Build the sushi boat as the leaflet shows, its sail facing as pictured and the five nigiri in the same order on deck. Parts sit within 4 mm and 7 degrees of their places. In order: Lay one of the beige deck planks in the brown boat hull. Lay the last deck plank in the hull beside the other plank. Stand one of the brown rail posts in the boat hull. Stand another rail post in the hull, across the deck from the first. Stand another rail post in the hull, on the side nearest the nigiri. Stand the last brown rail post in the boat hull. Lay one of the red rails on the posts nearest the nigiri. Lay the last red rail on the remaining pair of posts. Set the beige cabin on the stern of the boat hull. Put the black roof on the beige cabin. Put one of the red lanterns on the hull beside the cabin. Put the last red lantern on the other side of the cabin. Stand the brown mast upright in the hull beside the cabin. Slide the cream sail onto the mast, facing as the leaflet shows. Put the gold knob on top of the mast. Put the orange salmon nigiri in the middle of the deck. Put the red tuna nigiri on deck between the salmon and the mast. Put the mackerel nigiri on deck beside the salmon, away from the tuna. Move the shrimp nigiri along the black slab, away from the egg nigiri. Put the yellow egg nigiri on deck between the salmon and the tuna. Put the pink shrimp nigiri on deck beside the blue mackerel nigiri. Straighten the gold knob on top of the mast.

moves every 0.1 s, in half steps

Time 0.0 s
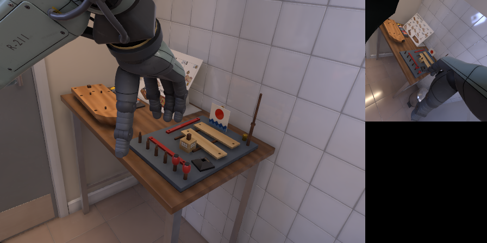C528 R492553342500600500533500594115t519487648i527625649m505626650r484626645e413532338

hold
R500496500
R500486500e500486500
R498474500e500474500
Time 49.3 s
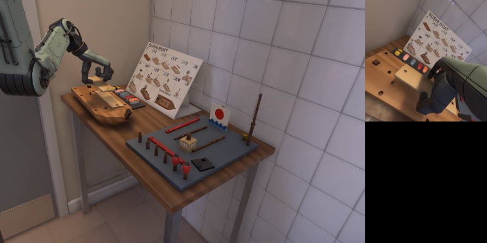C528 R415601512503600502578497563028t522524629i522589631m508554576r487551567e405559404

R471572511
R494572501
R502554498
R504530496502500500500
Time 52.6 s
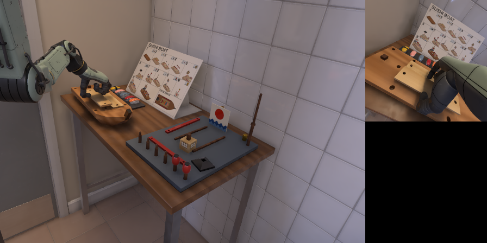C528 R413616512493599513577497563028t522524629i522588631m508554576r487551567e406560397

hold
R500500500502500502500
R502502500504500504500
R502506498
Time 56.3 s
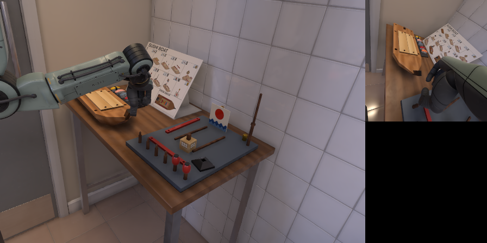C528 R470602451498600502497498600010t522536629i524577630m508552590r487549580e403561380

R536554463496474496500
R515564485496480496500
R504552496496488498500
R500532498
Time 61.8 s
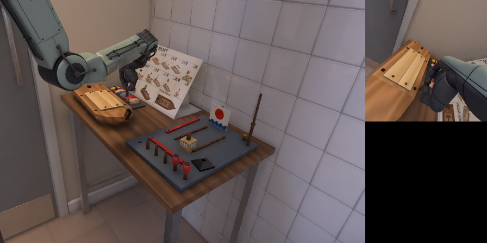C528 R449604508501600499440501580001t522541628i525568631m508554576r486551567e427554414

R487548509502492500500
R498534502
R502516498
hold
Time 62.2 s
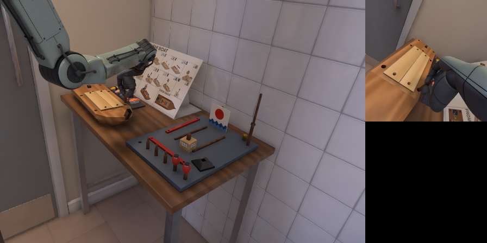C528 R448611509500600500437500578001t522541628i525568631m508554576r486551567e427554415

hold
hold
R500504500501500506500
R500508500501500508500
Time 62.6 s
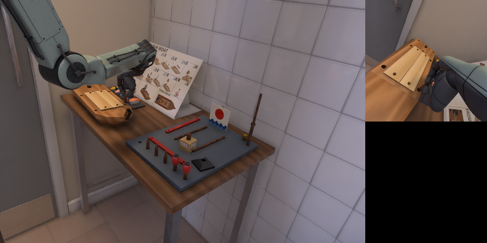C528 R447611509498600501438498578001t522541628i525568631m508554576r486551567e427554415

R500510500
R500508500500500502500
R500508500
R500510500
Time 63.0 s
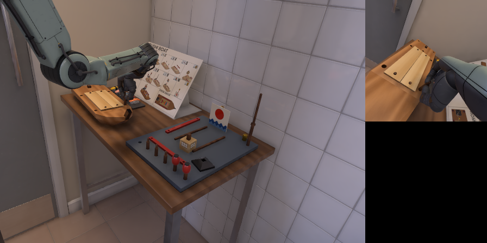C528 R447614509496600501438497578001t522541628i525568631m508554576r486551567e428554415

R500514500
R500518500
R500518500
R500512500
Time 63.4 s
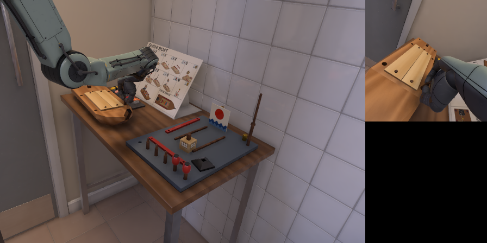C528 R447617509496600501438497578000t522542628i525568630m508554576r486551567e428554416

R500508500
R500506498
Rt501503499i501496497
R500502500
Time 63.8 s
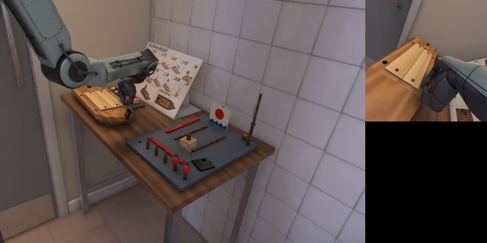C528 R447618509496600501438497578000t522542628i525568630m508554576r486551567e428554416

hold
hold
hold
Rt500502499i500498499
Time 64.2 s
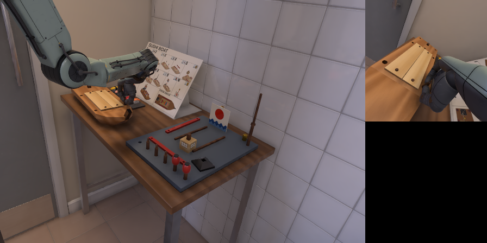C528 R447619509496600501438497578001t522541628i525568630m508554576r486551567e428554416

Rt500501500i500499500
Rt500499500i500501500
hold
Rt500499500i500501500
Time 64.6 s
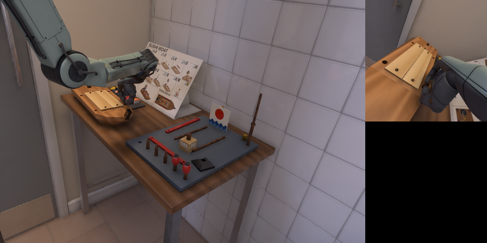C528 R447619509496600501438497578003t522540628i525569630m508554576r486551567e428554416

Rt500499500i500501500
Rt500495500i499505499m500500501r500500501
Ri499506500m500499506r500498506
Rt500498500m500500507r501497508
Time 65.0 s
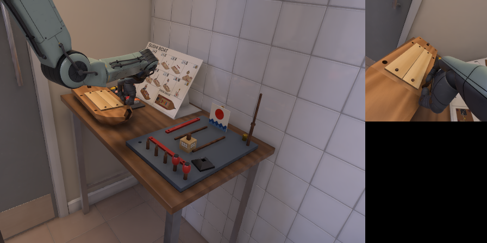C528 R447619509496600501438497578010t522536628i524575630m508553580r486550571e428554416

Rm500500507r501498508
Rm500500507r500499506
Rm500499506r500500504
R500490500
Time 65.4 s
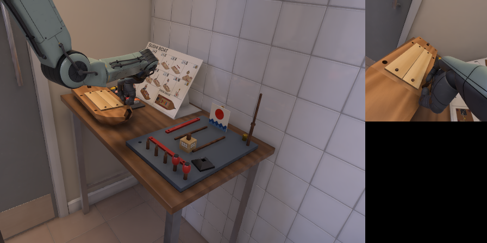C528 R447618509496600501438497578009t522536628i524576630m508553588r486548579e428554416

R500472500
R500458500t500499500i499501500m500500501
R500452498
R505444488500506500500
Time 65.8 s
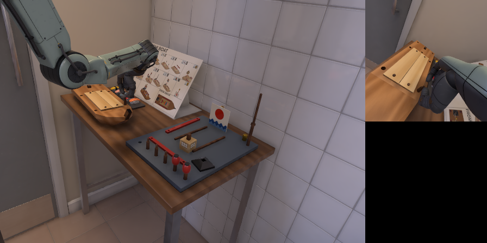C528 R447609509497600501438497579010t522536628i523577630m508553589r487548579e427554415

R515436473500512500500
R525448448500514500500
R538474423498516500500
R547496406498516500500
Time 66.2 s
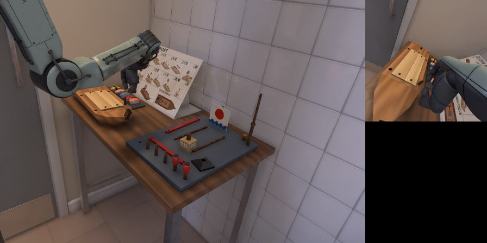C528 R454600496497600502448497585010t522535628i523577630m508553589r487548579e425557406

R552504402498516500500
R549506404498514500500
R549508404498514498500
R550508402496514498500
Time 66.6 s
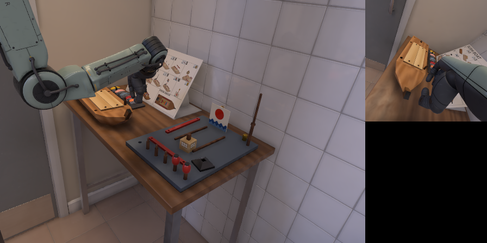C528 R465601474498600502458497591010t522535628i523577630m508553589r487548579e420560394

R550506402496514498500
R550506402498516500500
R550506402498516500500
R550508402496514498500
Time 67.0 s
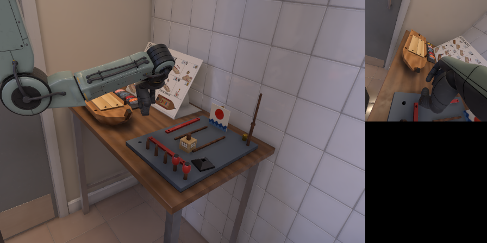C528 R476601453499600502469498595010t522535628i523577630m508553589r487548579e416561387

R549512404496514498500
R540530419496516498500
R525556448496516500500
R513564473496512500500
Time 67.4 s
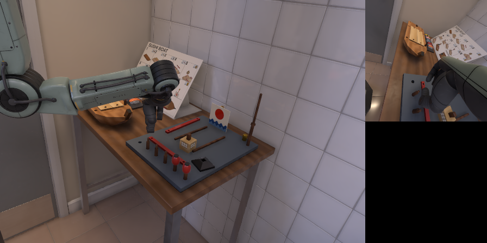C528 R483610438499600501480499598010t522535628i523577630m508553589r487548579e413561384

R505552490
R502532498
R500514500
hold
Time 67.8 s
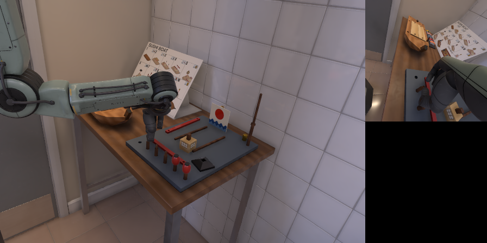C528 R484616437500600500481500598010t522535628i523577630m508553589r487548579e412561384

hold
hold
R500512500
R500524500
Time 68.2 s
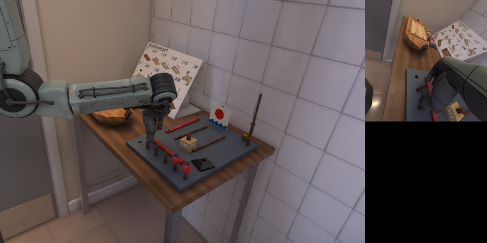C528 R484618437500600500481500598010t522535628i523577630m508553589r487548579e412561384

R500528500
R500526500
R500524500
R500518500
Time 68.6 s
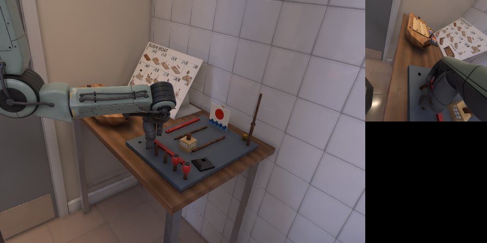C528 R484624437500600500481500598010t522535628i523577630m508553589r487548579e412561384

R500512500
R500506500
R500504500
hold
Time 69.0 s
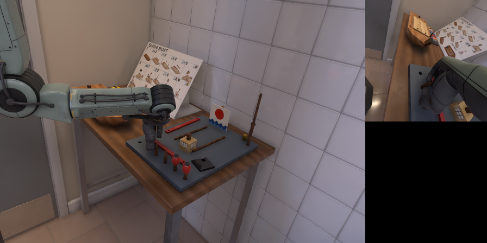C528 R484625437500600500481500598010t522535628i523577630m508553589r487548579e413561384

hold
Rt500501500i500499500
Rt500505500i500495500
hold
Ri500495500
Ri500495500
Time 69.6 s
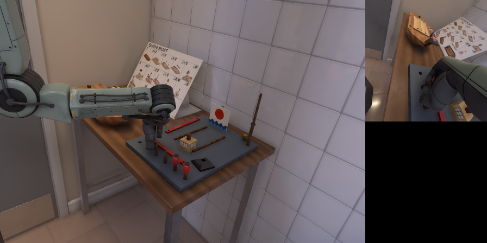C528 R484625437500600500481500598003t522540628i524572630m508553589r487548579e412561384

Ri500495500
Rt500502500i501495500
Rt500500499i500499499
Rt501502498i501498498m500500497r500500498
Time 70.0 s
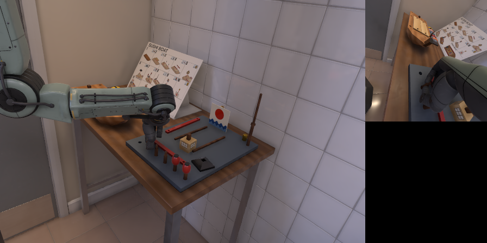C528 R484625437500600500481500598001t522540629i525568631m508553589r487548579e412561384

Rt501503498m500499496r500500496
Rt501505499i501496499m500500496
Ri500496499m500500496r500500497
Rt500504499m500500496r500500497
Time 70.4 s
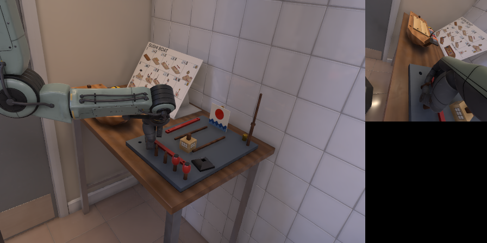C528 R484625437500600500481500598000t523541628i525568631m508553584r487549575e412561384

Rm500500496r500500497
Rm500500496r500501497
R500496500m500500496r500501497
R500482500
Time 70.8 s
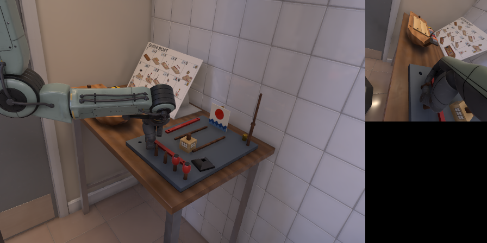C528 R484625437500600500481500598000t522541628i524568631m508553579r487549571e412561384

R500464500m500501497r500501497
R500446500500496500500
R498432502500492500500
R483424514500488500500r500502499
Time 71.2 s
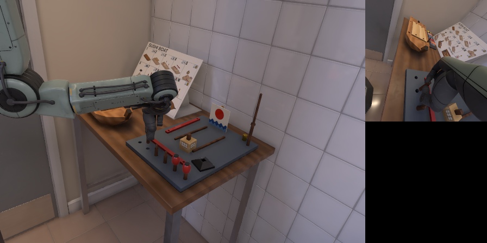C528 R483613437500600500478500598000t522541628i524568631m508554576r487550568e413561384

R461426530500486500500
R439450550500484502500
R422474563500484502500
R415488566500486502500
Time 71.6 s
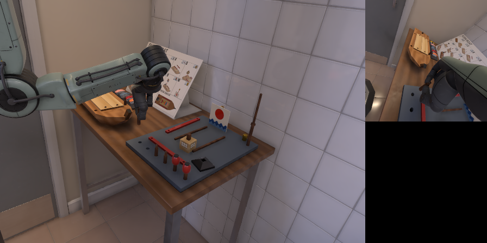C528 R471601447501600499467501594000t522541628i524568631m508554576r487552567e410561384

R415494566502486502500
R415496568502486502500
R415496568502486502500
R415496566502486502500
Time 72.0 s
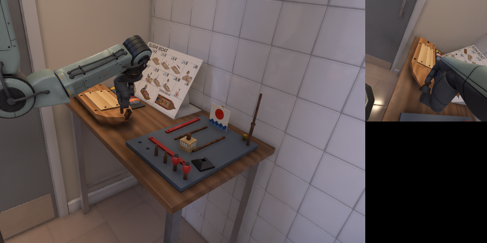C528 R453600462501600499457501590000t522541628i524568631m508554576r487552567e407561382

R415496568502486502500
R415494568504486502500
R415496568504486502500
R415500568502484502500
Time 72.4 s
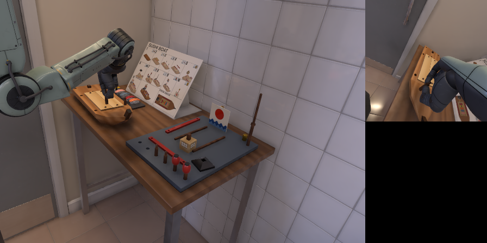C528 R434599477501600499448501585000t522541628i524568631m508554576r487552567e409561385

R419508565502484502500
R441534547502486502500
R467558525502488502500
R485558509502492502500
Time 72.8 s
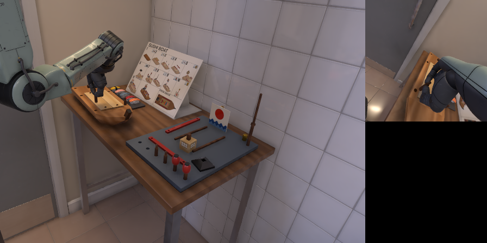C528 R421605488500600499439501579000t522541628i524568631m508554576r487552567e410561389

R496542502
R500522500
R500508500502500500500
hold
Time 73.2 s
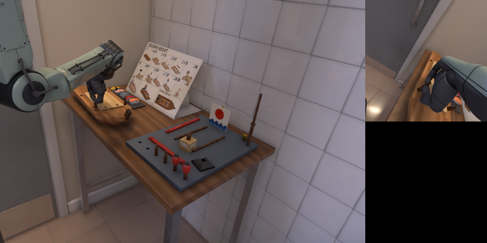C528 R421611488500600500438500578000t522541628i524568631m508554576r487552567e410561389

hold
hold
R500504500496500504500
R500508500493500505500
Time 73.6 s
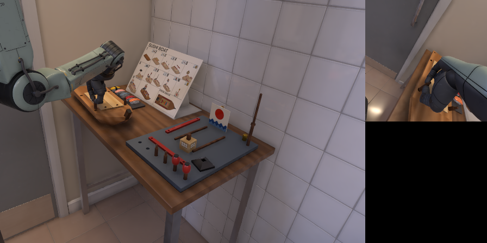C528 R421612488498600498437500578000t522541628i524568631m508554576r487552567e410561390

R500508500496500504500
R500510500498500502500
R500510500
R500510500
